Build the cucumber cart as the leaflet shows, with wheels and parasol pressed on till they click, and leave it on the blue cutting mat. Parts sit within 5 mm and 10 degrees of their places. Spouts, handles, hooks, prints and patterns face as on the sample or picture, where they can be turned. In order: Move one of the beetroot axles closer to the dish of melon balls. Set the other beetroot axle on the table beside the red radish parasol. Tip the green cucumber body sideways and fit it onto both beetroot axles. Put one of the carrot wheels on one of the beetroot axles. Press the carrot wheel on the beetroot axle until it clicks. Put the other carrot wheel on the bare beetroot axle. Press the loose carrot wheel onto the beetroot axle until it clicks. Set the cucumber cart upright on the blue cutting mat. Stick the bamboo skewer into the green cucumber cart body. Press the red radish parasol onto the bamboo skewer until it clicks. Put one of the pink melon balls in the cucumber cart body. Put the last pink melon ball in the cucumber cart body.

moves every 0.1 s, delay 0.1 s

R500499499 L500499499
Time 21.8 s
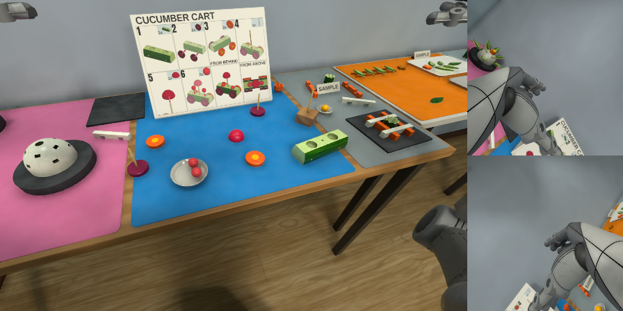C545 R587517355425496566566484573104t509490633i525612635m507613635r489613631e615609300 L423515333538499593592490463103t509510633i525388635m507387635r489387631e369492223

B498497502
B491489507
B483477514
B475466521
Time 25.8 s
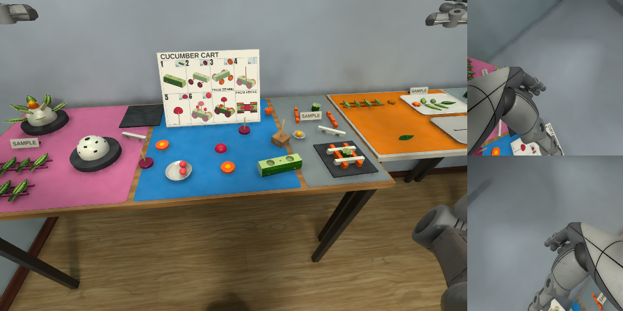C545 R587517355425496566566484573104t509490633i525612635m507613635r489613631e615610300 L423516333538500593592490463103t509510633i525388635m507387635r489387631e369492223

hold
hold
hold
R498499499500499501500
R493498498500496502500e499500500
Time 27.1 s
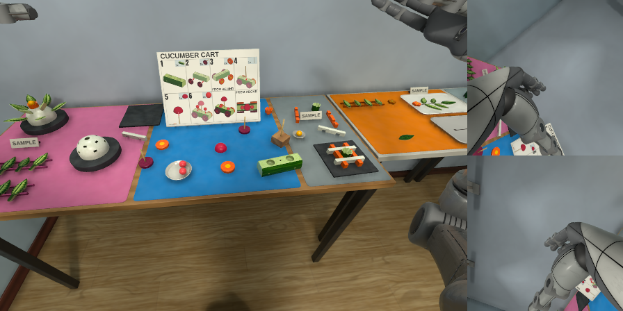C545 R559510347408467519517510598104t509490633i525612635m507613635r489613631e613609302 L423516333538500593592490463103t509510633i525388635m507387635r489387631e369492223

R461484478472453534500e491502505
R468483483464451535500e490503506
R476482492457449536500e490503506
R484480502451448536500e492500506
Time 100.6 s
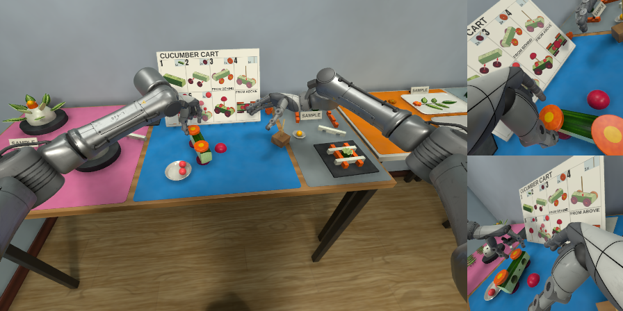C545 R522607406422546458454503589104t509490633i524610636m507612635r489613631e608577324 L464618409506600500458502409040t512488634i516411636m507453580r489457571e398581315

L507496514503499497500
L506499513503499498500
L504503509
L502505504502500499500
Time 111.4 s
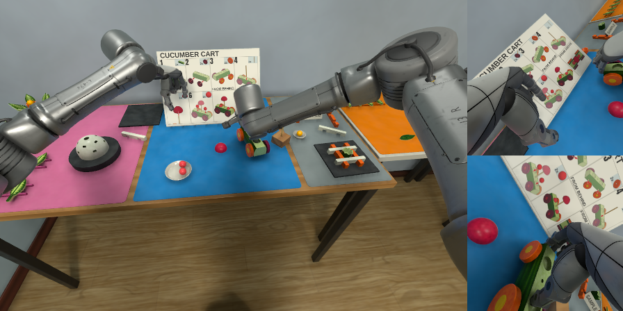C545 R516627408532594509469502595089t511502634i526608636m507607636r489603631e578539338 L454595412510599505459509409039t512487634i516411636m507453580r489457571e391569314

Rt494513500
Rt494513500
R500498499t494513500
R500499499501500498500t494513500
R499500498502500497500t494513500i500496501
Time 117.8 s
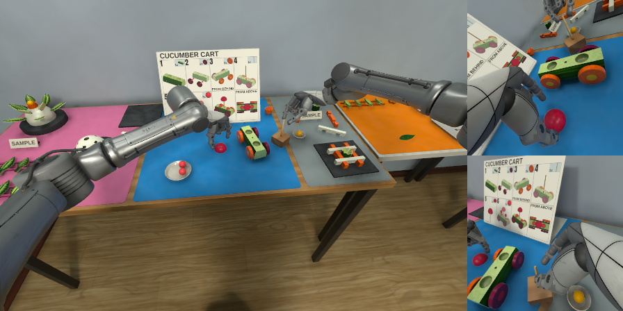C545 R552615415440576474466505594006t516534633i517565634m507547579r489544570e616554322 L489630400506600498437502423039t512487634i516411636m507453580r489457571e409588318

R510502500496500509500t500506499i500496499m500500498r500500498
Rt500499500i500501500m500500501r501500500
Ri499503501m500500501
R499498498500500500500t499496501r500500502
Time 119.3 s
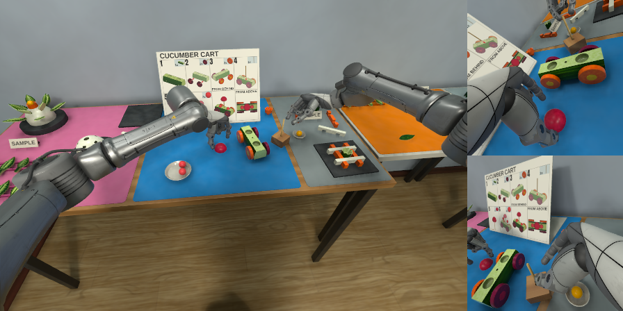C545 R555616415432567471466506594009t516532634i516568635m507547580r489544571e615561322 L489630400506600498437502423042t512489635i516408636m507453580r489457571e409588318

Lt497518498i500483498
Lt498513498i500489498
hold
hold
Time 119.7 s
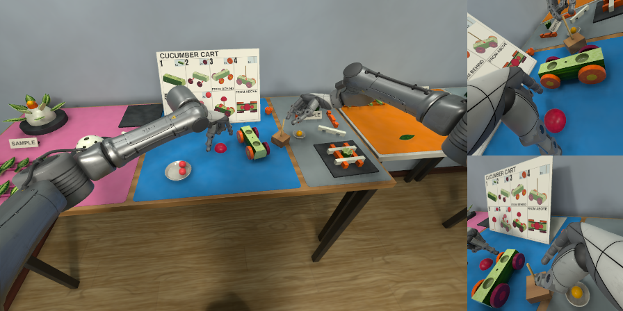C545 R555616415432567471466506594009t516532634i516568635m507547580r489544571e615561322 L489630400506600498437502423070t509507634i516390635m507453580r489457571e409588317

hold
R496502497
R493505496
R490511494
R488514494e494507504
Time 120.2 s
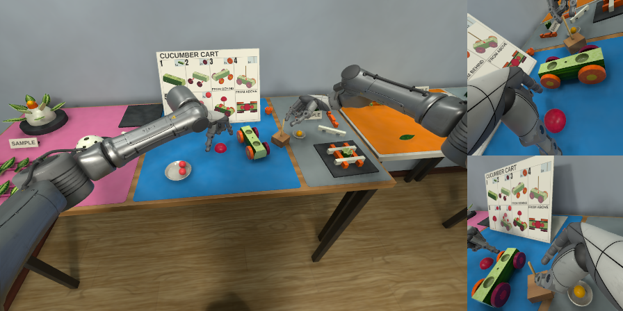C545 R554618414432567471466506594009t516532634i516568635m507547580r489544571e615562322 L489630400506600498437502423073t509510633i516388634m507453580r489457571e409588318

R487516493e493506505
R488513494e494509504
R492508495e495508503
R495504496
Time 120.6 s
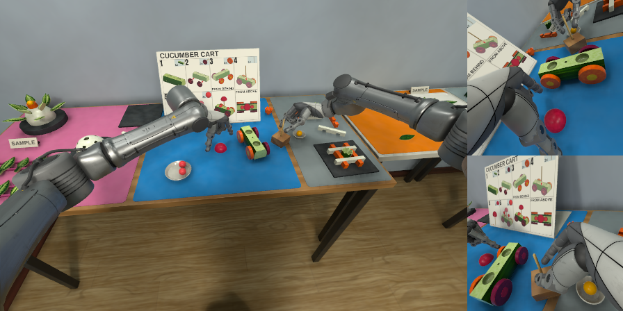C545 R549624412432567471466506594009t516532634i516568635m507547580r489544571e615564322 L489630400506600498437502423073t509510633i516388634m507453580r489457571e409588318

hold
hold
R499499499
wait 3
R499498499t500502500i500498500
Rt501505500i501495500
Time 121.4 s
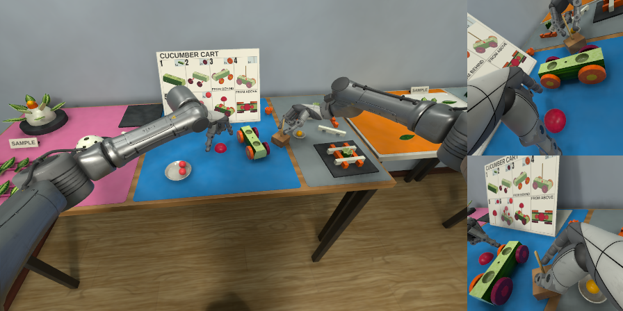C545 R548625412432567471466506594009t516532634i516568635m507547580r489544571e614565322 L489630400506600498437502423073t509510633i516388634m507453580r489457571e409588318

hold
Rt501504500i501495500
Rt500504500i500495500
Ri500495500
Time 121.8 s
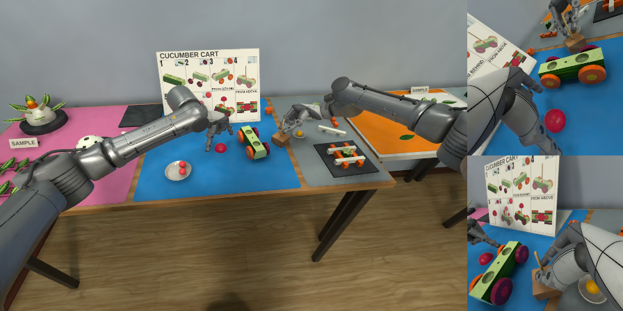C545 R548625412432567471466506594001t516538634i517563636m507547580r489544571e614565322 L489630400506600498437502423073t509510633i516388634m507453580r489457571e409588318

Rt500504500i500495500
Rt501504500i501495500
Rt500501500i500498500
Rt500503499i501496498m500500498r500500498
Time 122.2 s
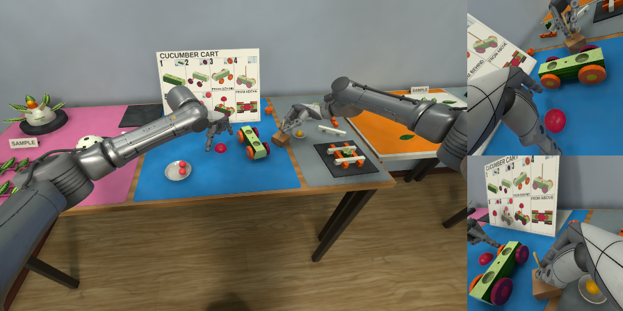C545 R548625412432567471466506594000t517540635i518559636m507547580r489544571e614565322 L489630400506600498437502423073t509510633i516388634m507453580r489457571e409588318

Rm500500497r500500497
Rt501506498i501494498m500500496r500500497
Rm500500497r500501497
hold
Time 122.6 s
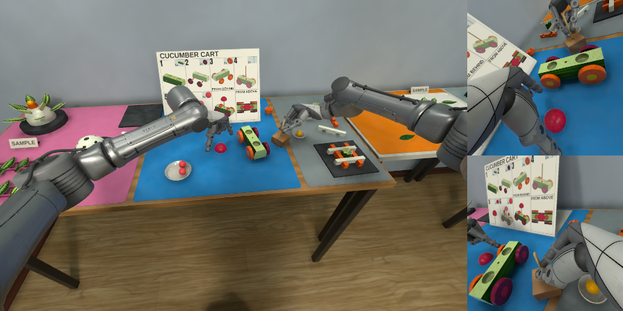C545 R548625412432567471466506594000t517541634i518558636m507547577r489544568e614565322 L489630400506600498437502423073t509510633i516388634m507453580r489457571e409588317

hold
L501495498499499498500t501494501i500503501
L503490497498497495500t501490501i500507501
L507482496496494491500t502488501i500509501
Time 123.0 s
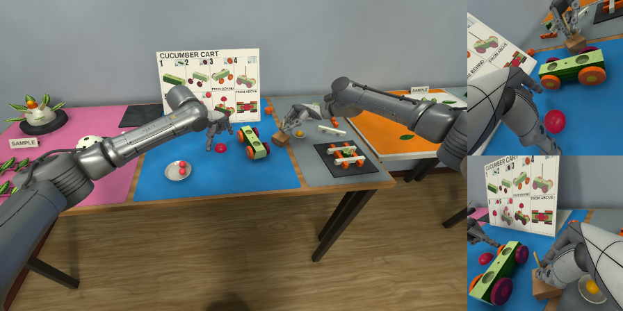C545 R548625412432567471466506594000t517541634i518558636m507547576r489545567e614565322 L489629400508600497437503422069t509507634i516389635m507453580r489457571e409588317

L510477494494492489500t501496500i500510500
R499495499 L513472493493491487500t500496500i500504500
R499492499 L514471493493490486500t500497500i500504500e501499501
R499486499 L514471493493489486500t500490501i500509501r500500499
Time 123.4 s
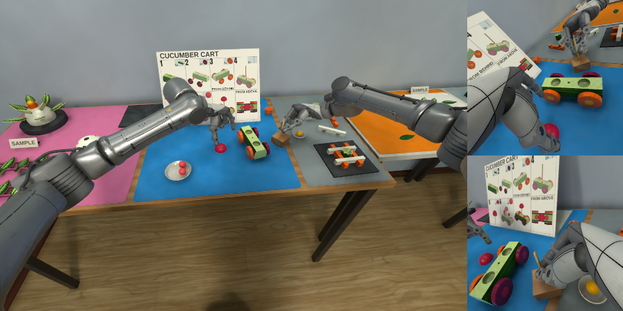C545 R548624412432567471466506594000t517541634i518558636m507547576r489545567e614565322 L494620398525596491447505415055t511498634i516400635m507453580r489457571e409588317

R498483499500499500500 L514471493493489486500t500499500i500501500r499500500
R492480497501498500500 L515471492493490486500t500496500i501504500r499500500
R482480494501496500500 L514471493493490486500t500485499i501515499m500500498r500500498
R468481490502492500500e488493510 L514471492493489485500t500499500i500501500m500500501r501500500
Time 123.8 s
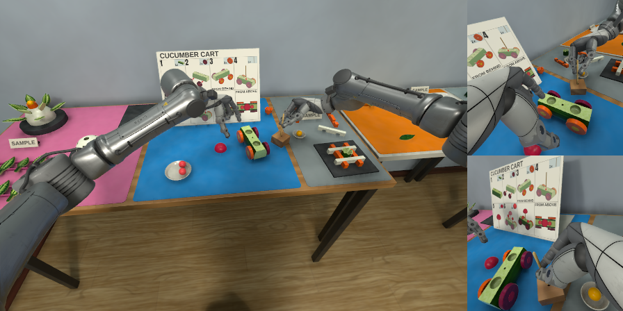C545 R546618412432567470464505593000t517540634i518558636m507547576r489545567e615562322 L501608395545589486462505408047t511493634i517406636m507453580r489457571e409589317

R457483487502489500500e483496512 L514472492493489485500t499506500i499493500
R450485486503487501500e478498515 L514473492494490486500
R451488485503488501500 L512475493494491488500t499505499r500500501
R459493487502490501500 L510481494495493490500
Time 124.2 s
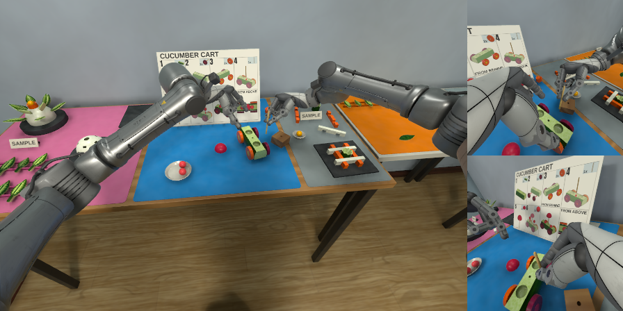C545 R530612407437568462450502587000t517540634i518558636m507547576r489545567e611559325 L508596393563577487477502403050t511495634i516403636m507453581r490457571e411592316

R470498490501493500500 L507486496497496493500
R484502494501496500500 L503493497499498496500
R492504497501498500500
hold
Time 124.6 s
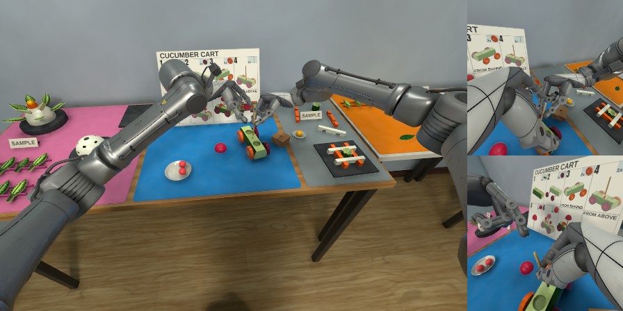C545 R520611404441569458443501582000t517540634i518558636m507547576r489545567e605560329 L511591392570570487482500402051t511495634i516403636m507453581r490457571e413594316

hold
hold
R500500498 L500501499
R500501498 L502503499
R500502499 L504506498
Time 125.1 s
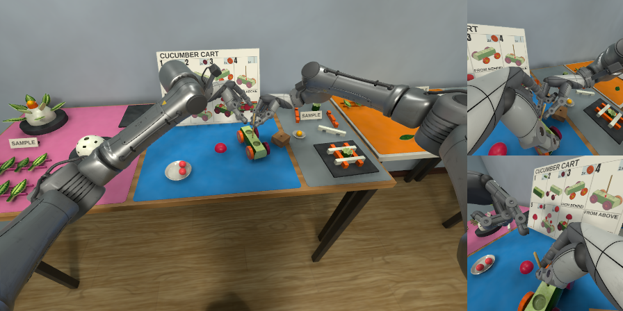C545 R519612404441569458442500582000t517540634i518558636m507547576r489545567e605560329 L511592392570570487482500402051t511495634i516403636m507453581r490457571e413595316

R500502499 L505509498
R499503498 L506510498
R499503498 L506510498
L505508497
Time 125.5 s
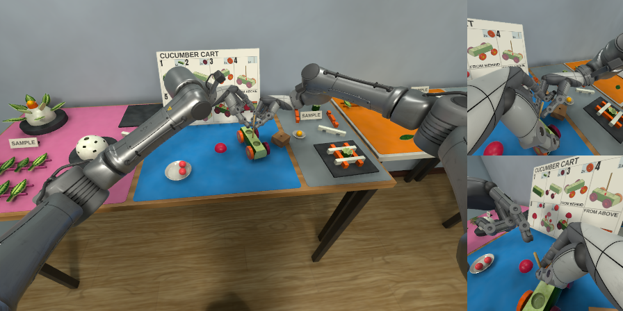C545 R519614404441569458442500582000t517540634i518558636m507547576r489545567e605561329 L514596392570570487482500402051t511495634i516403636m507453581r490457571e415597315

R499500499 L503505498
R499500499 L501502498
hold
hold
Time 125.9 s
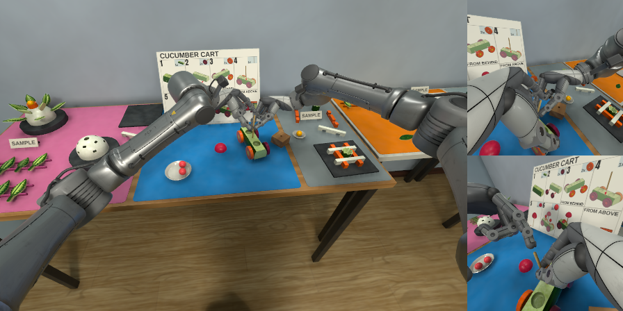C545 R520614404441569458442500582000t517541634i518558636m507547576r489545567e605562329 L515598391570570487482500402051t511495634i516403636m507453581r490457571e416598315

hold
L499500499
L500501499
L500503499
L500504499
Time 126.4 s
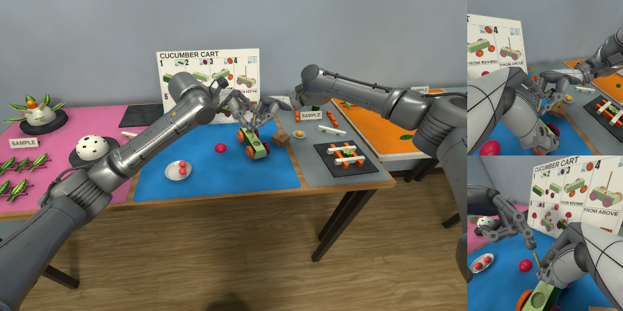C545 R520614404441569458442500582000t517541634i518558636m507547576r489545567e605562329 L515599391570570487482500402051t511495634i516403636m507453581r490457571e416599315

L500505499
R499501498 L500505499
R499503498 L499505499
R499505498t501504499i501496499m500500499 L499505499
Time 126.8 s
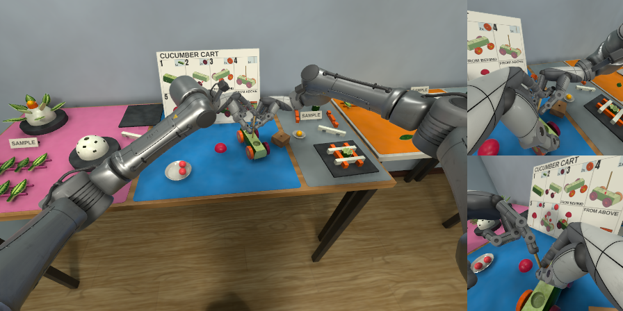C545 R520615404441569458442500582000t517541634i518558636m507547576r489545567e605562329 L515601391570570488482500402051t511495634i516403636m507453581r490457571e416600314

R499505499t500501500i500499500 L499506500i500500499
Rt500499500i499500500m500500501 L499508499
Ri500501500m500500501 L499509499
R499500499t500499500 L499510499
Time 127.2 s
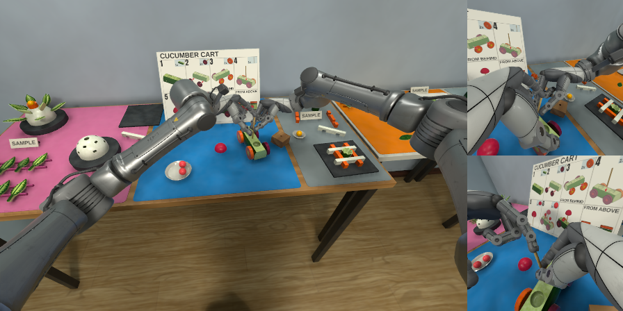C545 R520616404441569458442500582000t517540634i517559636m507547576r489545567e604563329 L515603392570570488482501402051t511495634i518402635m507453581r490457571e416601314

Rt500499500i500501500 L499511499
Rt500497500i500503499 L499511499i497501500
Rt499494500i499508499m500500501r500500501 L499509499
Rt499491500i499510500m500500503r500499503 L499505499i496502500
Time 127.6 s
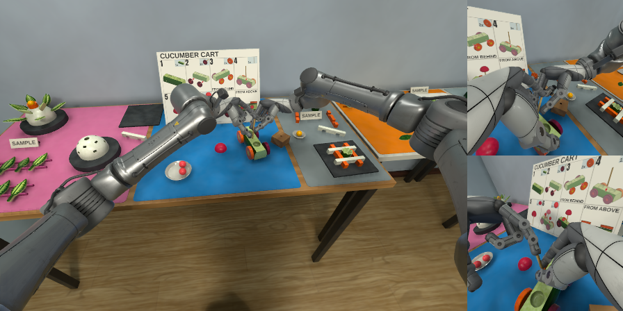C545 R519617404441569458442500582000t516538634i518561636m507547576r489545567e604563329 L515605392571570489482502402052t511495634i519401635m507453581r490457571e416603313

Ri499508500r500499504 L499500499i495502501
Rt499497500m500500502 L499495499i495503501
Rm500500501 L499491499
L499487499
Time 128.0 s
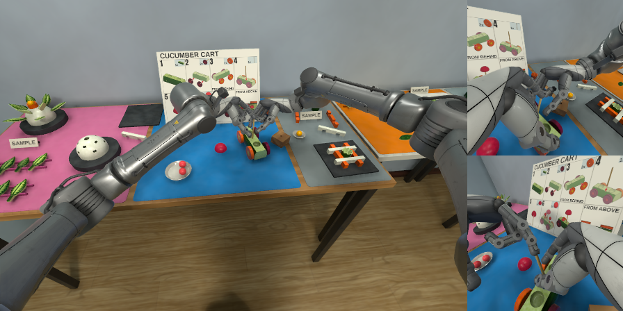C545 R519617404441569458442500582012t515530634i517570635m507547579r489544571e604563329 L515604392570570488482501402051t511495634i515403636m507453581r490457571e416602313

L499487499
L499490498i501499500
L500494498i502499499
Rm500500501
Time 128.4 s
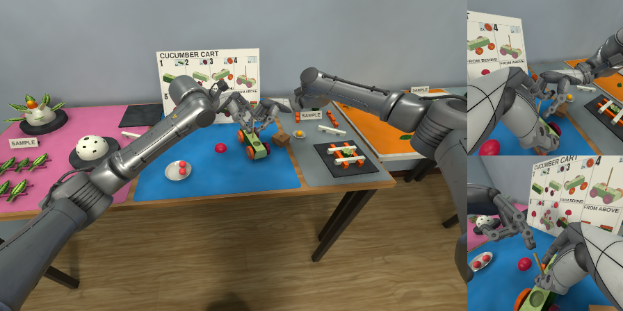C545 R519616404441569458442500582012t515530634i517570635m507547580r489544571e604563329 L515601392570570488482500402050t511495634i514404636m507453581r490457571e416600314

hold
Li501499500
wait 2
L499500499
L499501499
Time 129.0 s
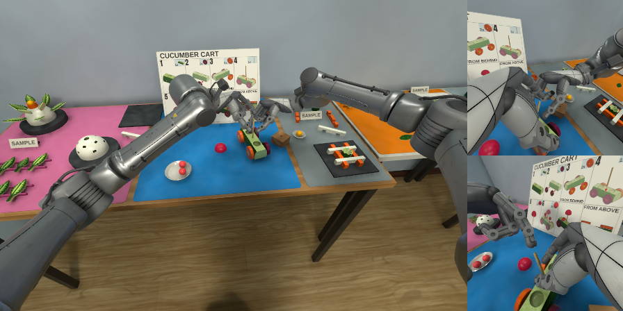C545 R519616404441569458442500582012t515530634i517570635m507547581r489544571e604563329 L515600391570570487482500402051t511495634i516402635m507453581r490457571e416600314

L499503498
L499504498
L499506498
L499506499
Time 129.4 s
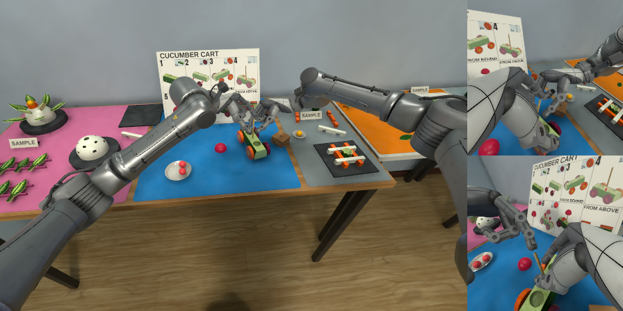C545 R520617404441569458442500582012t515530634i517570635m507547581r489544571e604563329 L515602391570570488482500402051t511495634i516402635m507453581r490457571e416600314

L499506499
L499506499
L499506498
L500507498
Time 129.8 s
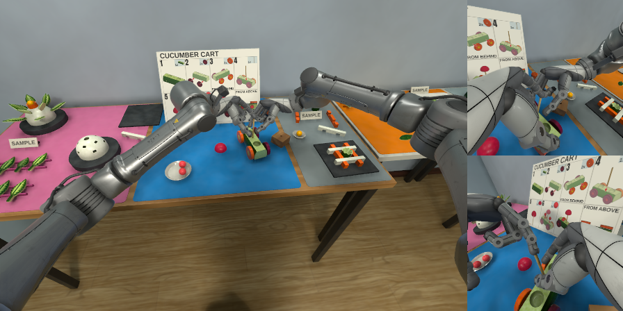C545 R520616404441569458442500582012t515530634i517570635m507547581r489544571e604563329 L515604391570570488482500402051t511495634i517402635m507453581r490457571e416602313

L500508498
L500509499
L499508499i497501500
L499506499i496502501
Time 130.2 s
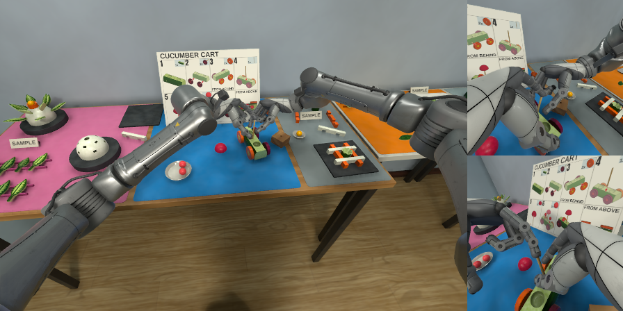C545 R519616404441569458442500582012t515530634i517570635m507547581r489544571e604563329 L516606392571570488482502402052t511495634i519401635m507453581r490457571e417603313

L499502499
L499496499i496503500
L499491499i496503500
L499486499i497502500
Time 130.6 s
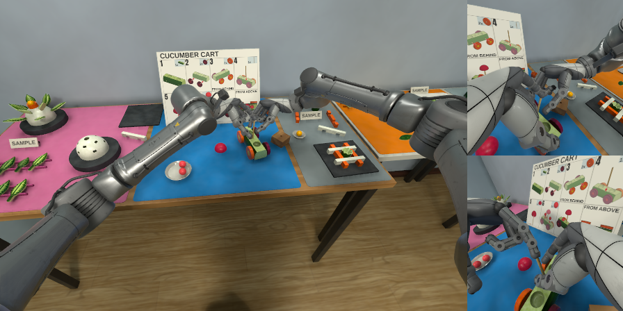C545 R519617404441569458442500582012t515530634i517570635m507547581r489544571e604563329 L515605391570570488482501402051t511495634i516403636m507453581r490457571e417603312

L499485499e499488507
L499487498i501499500
L499492498
Li502499499
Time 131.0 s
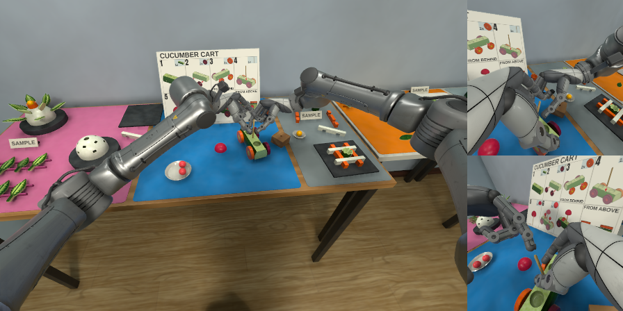C545 R520616404441569458442500582012t515530634i517570635m507547581r489544571e604563329 L515601391570570488482500402051t511495634i515403636m507453581r490457571e416600314

hold
Li501499500
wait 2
L500500498
L500502499
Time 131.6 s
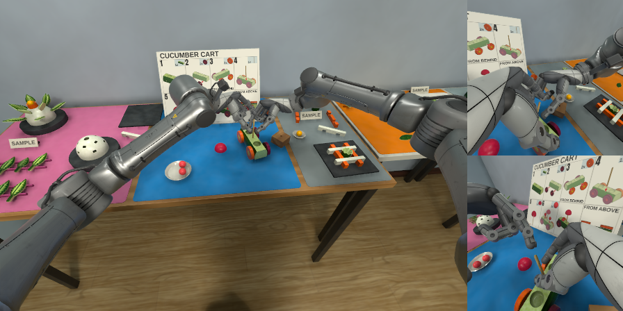C545 R519616404441569458442500582012t515530634i517570635m507547581r489544571e604563329 L515600391570570487482500402051t511495634i516402636m507453581r490457571e416599314

L499504499
L499505499
L499506498
L499506498
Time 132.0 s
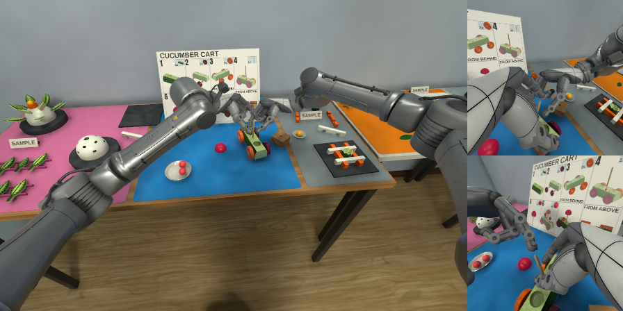C545 R519617404441569458442500582012t515530634i517570635m507547581r489544571e604563329 L515602391570570488482500402051t511495634i516402636m507453581r490457571e416600314

L499506498
L499506499
L499506499
L499505499
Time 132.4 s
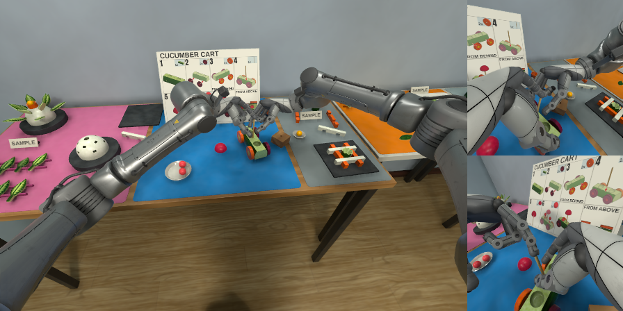C545 R520617404441569458442500582012t515530634i517570635m507547581r489544571e604563329 L515605391570570487482500402051t511495634i516402636m507453581r490457571e416602313

L500507499
L500508499
L500509499i498501500
L499508499
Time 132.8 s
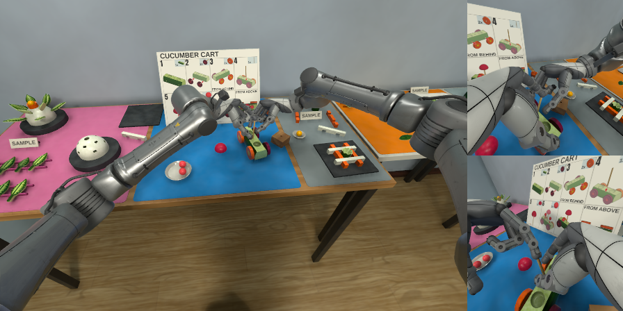C545 R520616404441569458442500582012t515530634i517570635m507547581r489544571e604563329 L516606391570570488482501402052t511495634i518401636m507453581r490457571e416603313

L499506499
L499502499i496503499
L499496499
L499491499i495503499
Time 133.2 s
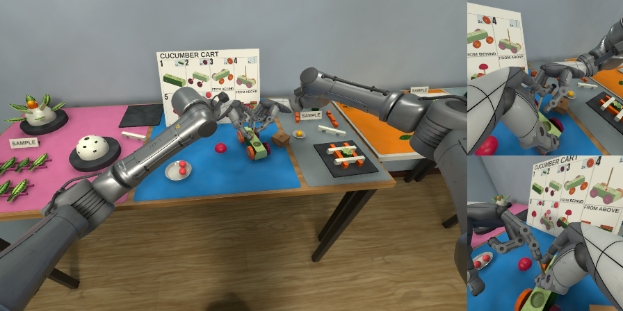C545 R519617404441569458442500582012t515530634i517570635m507547581r489544571e604563329 L516607392571570489482502402051t511495634i518402635m507453581r490457571e416604312

L499486499i497502500
L499483498
L499486498i502499501
L499491498
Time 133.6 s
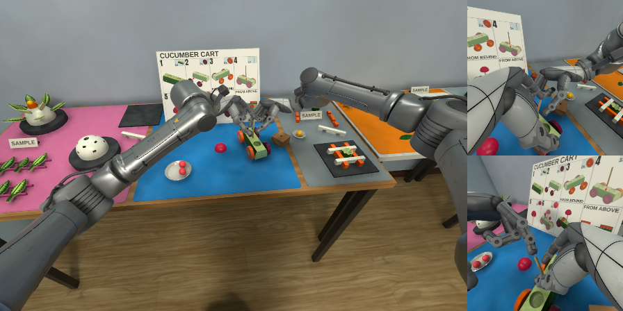C545 R519617404441569458442500582012t515530634i517570635m507547581r489544571e604563329 L516603391570570488482500402050t511495634i514404635m507453581r490457571e416601313

L500495499i502498500
L500497499i501499500
hold
hold
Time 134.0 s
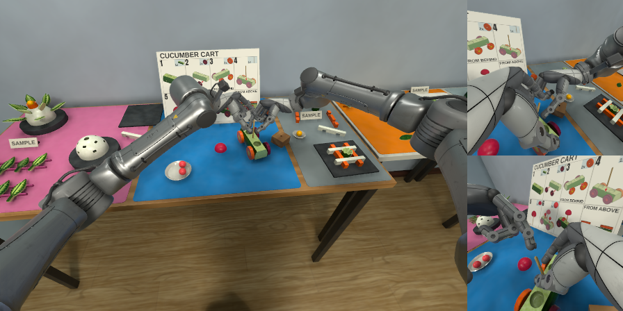C545 R519617404441569458442500582012t515530634i517570635m507547581r489544571e604563329 L516601391570570487482500402051t511495634i516402635m507453581r490457571e416600314

R502497500t500497500i500504500 L496498500500500501500t501496499i500505499
R505495502 L492498501500500503500t502493495i500508495
R513492503501502500500 L486503503501500507500i500510492
R521490503501504500500 L481510504503500511500t501495495i500504495
R533489499500508499500e521490489 L478519505504499515500t501495495i500504495
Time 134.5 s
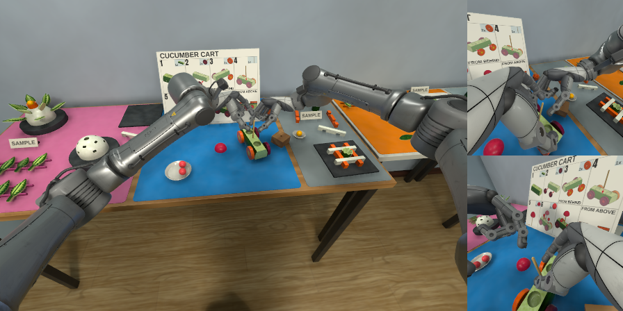C545 R522615405440569459443500582016t515528634i517574635m507547581r489544571e605563328 L513601392567573488482499402040t513489630i516411630m507453581r490457571e415598315

R542489494500511499500e532484480 L478525506504499518500t500494499i500503500m500500499
R550490490500515499500e539481473 L478528507504500520500t501486499i502514498m500500497r500500498
R553491487500516499500e541479468 L478527507504500520500t500500498i500500498m499500500r499500500
R554492486500517499500e537480467 L478529506504500520500t499496499i500505498m499500500r500500499
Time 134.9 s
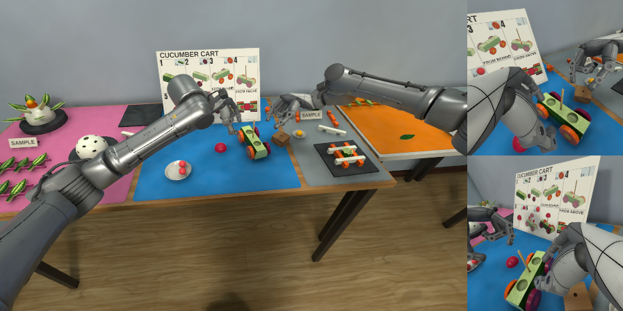C545 R538611404436570468456500590017t515528634i517574635m507547581r489544571e619556320 L503611395548588493483501401029t514481627i517418627m507453579r490457571e412595316

R553491487501517499500e532478467 L477529507504499520500t500489497i501511496m500500498r500499497
R550492487500516499500e527479467 L478528507504499519500t499503499i499497500m500500501r500500501
R546492488500515500500e522483471 L480526507504499518500i499491501
R536494491500511500500e514486479 L484519504503500514500
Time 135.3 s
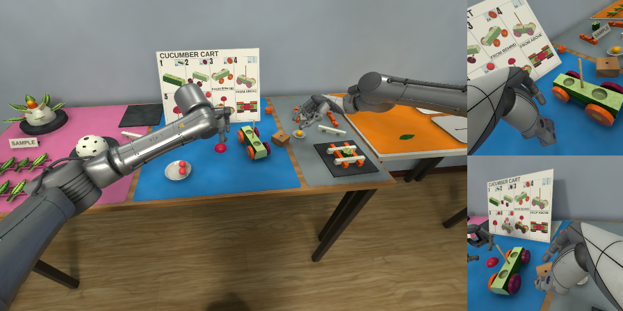C545 R560608400431571485479500598017t515528634i517574635m507547581r489544571e633546305 L493624399522598498484501401017t516473624i518427624m507453578r489456569e412593317

R524496493500507499500e508490486 L489513502502500509500i500496500
R510497496500504499500 L494506501501500504500
R503498498
hold
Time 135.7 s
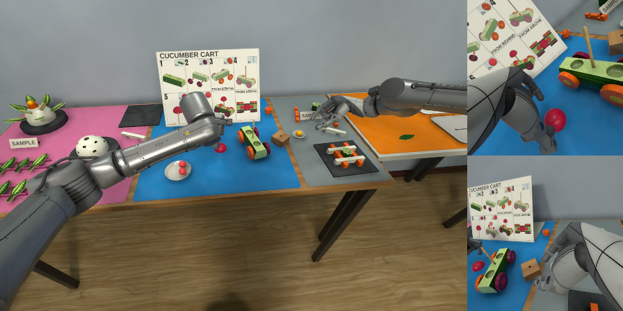C545 R571607398430571494491500600017t515528634i517574635m507547581r489544571e638541298 L488630401508600501483502401032t514483624i516415625m506453580r489457572e412592317

hold
L500502499
L500507499
L500514498
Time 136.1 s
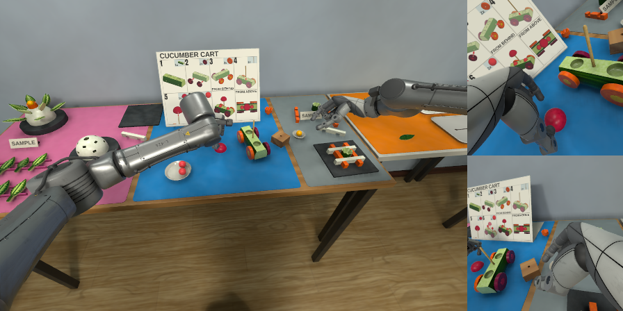C545 R571607398430571494491500600017t515528634i517574635m507547581r489544571e638541298 L488630401507600501483502401032t514483624i516415625m506453580r489457572e413593317

L500517498
L499517498
L499514499
L499510499
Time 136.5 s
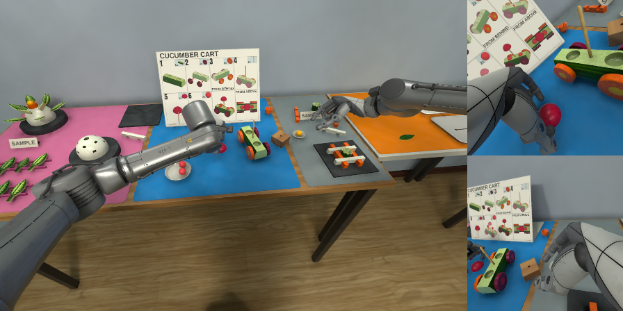C545 R571607398430571494491500600017t515528634i517574635m507547581r489544571e638541298 L488637401507600500483502401032t514483624i516415625m506453580r489457572e413596316

L499506499
hold
hold
Lt500498499i500502498
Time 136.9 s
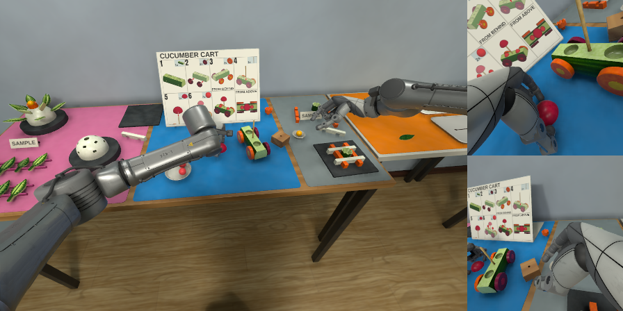C545 R571607398430571494491500600017t515528634i517574635m507547581r489544571e638541298 L488640401507600501483502401032t514483624i516415625m506453580r489457572e414597315

Lt501495498i500505498
Lt502491499i501508499
Lt502490500i501510500
Lt500498501i500505500
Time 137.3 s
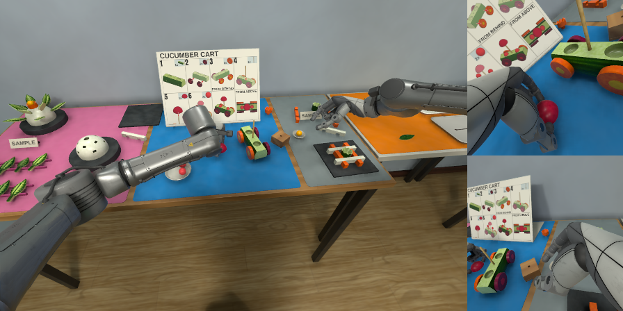C545 R571607398430571494491500600017t515528634i517574635m507547581r489544571e638541298 L488640401507600500483502401025t515478622i517421624m506453580r489457572e414598315

Lt499501500i500503498m500500499r500500499
Lt500499500i501504498m500500496r500500497
hold
Lt501495499i501506499m501500496r500500497
